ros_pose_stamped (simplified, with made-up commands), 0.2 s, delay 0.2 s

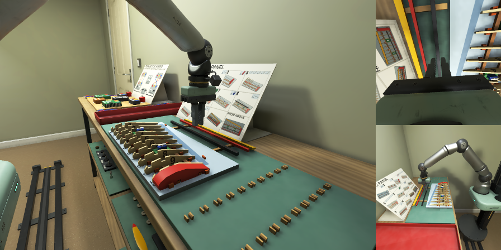R 635 56 71, 0 0 -100, -100 1 0, 13. Camera 265 -420 250, 54 78 -30, 82 -57 1
pose: {position: {x: 0.6352, y: 0.0564, z: 0.0713}, orientation: {x: 0.705, y: -0.709, z: -0.001, w: 0.002}}
gripper: {position: 0.0130}

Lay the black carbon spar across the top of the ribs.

pose: {position: {x: 0.6358, y: 0.0564, z: 0.0580}, orientation: {x: 0.705, y: -0.709, z: 0.001, w: -0.001}}
